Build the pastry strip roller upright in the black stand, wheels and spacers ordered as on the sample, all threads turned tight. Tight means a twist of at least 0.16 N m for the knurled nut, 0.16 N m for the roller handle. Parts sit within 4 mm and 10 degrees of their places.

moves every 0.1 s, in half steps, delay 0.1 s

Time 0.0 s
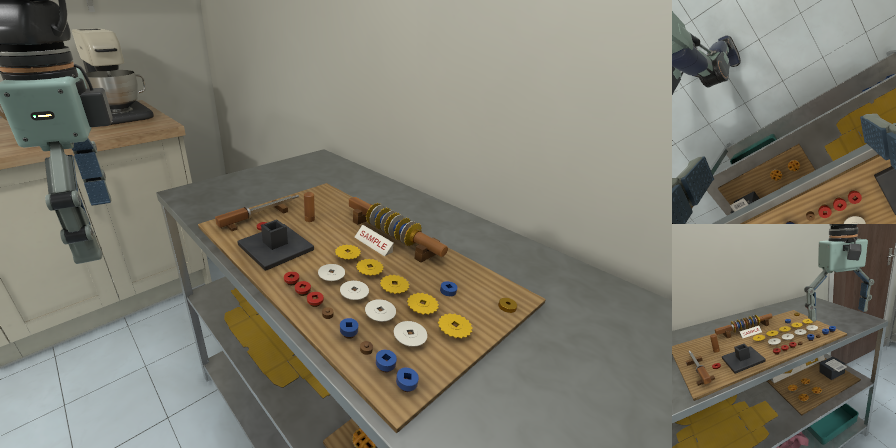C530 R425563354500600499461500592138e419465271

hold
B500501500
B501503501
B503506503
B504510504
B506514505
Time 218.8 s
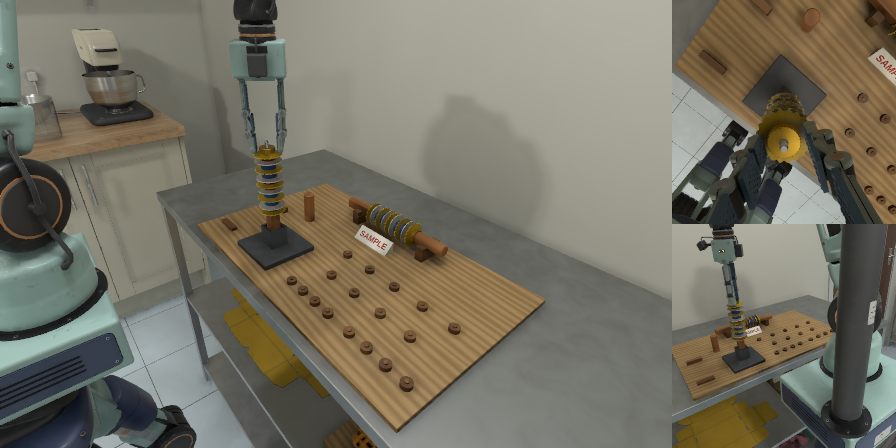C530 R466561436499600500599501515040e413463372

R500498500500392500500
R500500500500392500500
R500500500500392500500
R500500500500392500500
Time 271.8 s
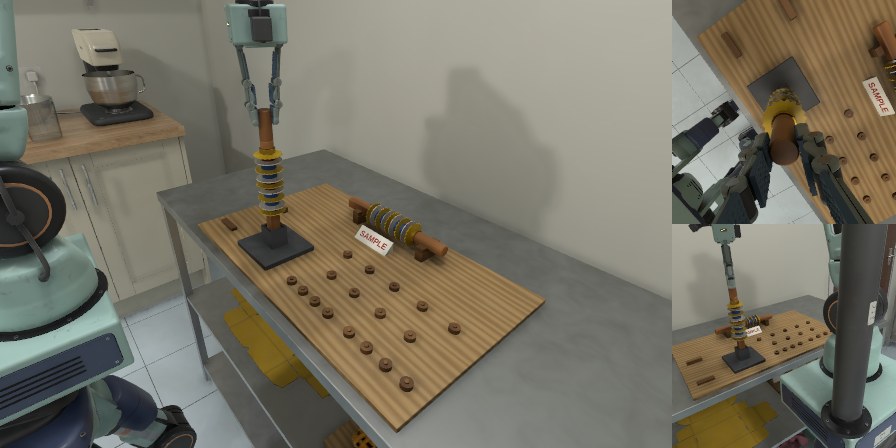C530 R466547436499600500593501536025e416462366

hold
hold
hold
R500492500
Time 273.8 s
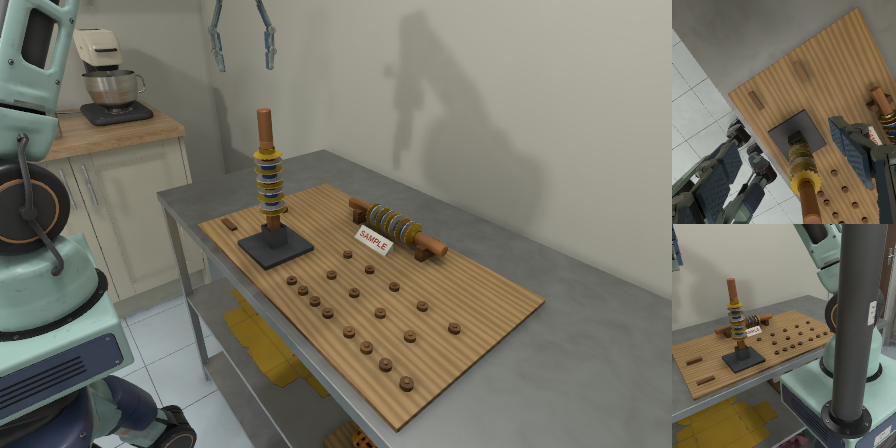C530 R452529471499600500593501536090e422472390

hold
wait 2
R502502501
hold
hold
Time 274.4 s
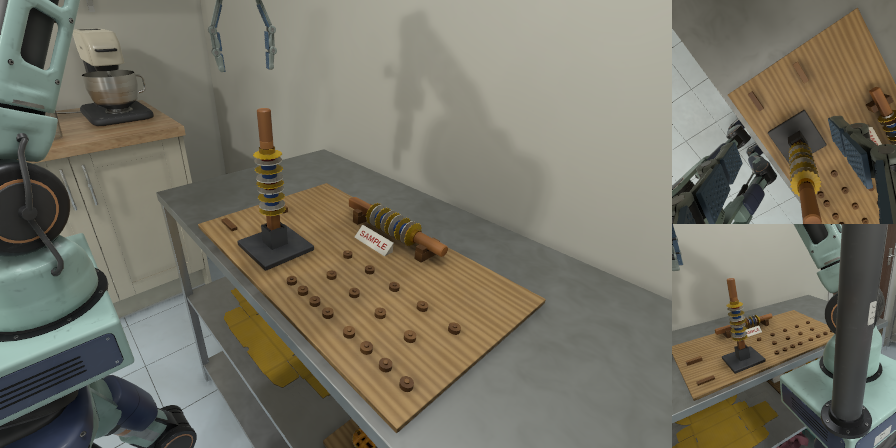C530 R453529471499600500593501536090e422472390

hold
hold
hold
hold
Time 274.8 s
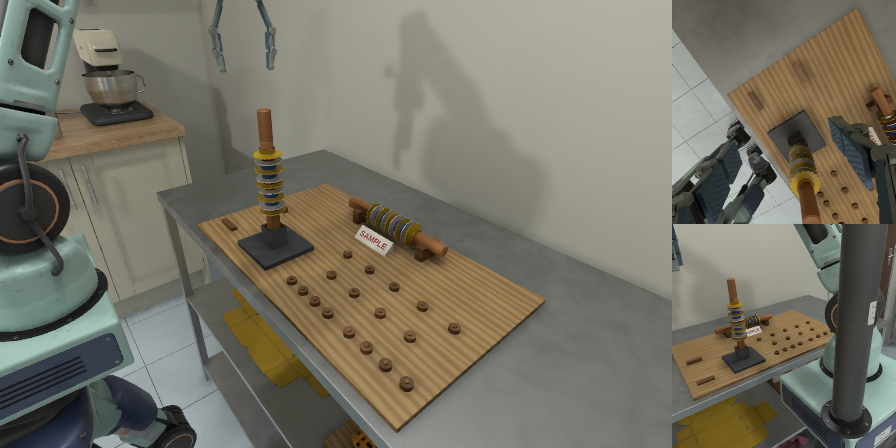C530 R453529471499600500593501536090e422472390

hold
hold
hold
hold
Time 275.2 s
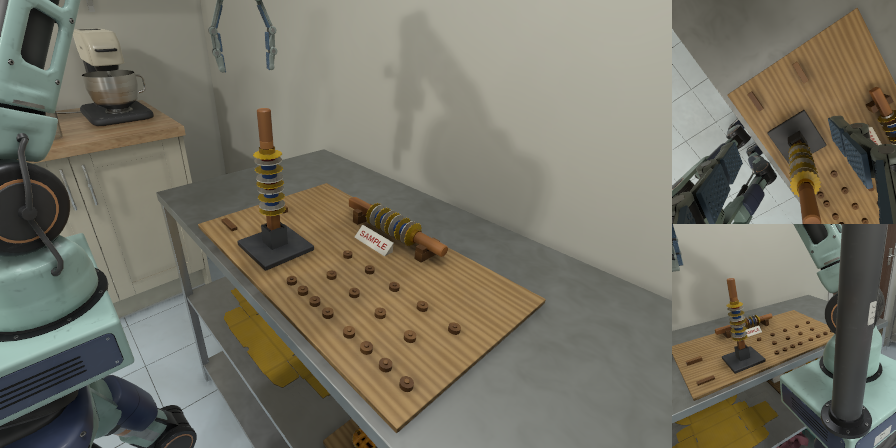C530 R453529471499600500593501536090e422472390

done
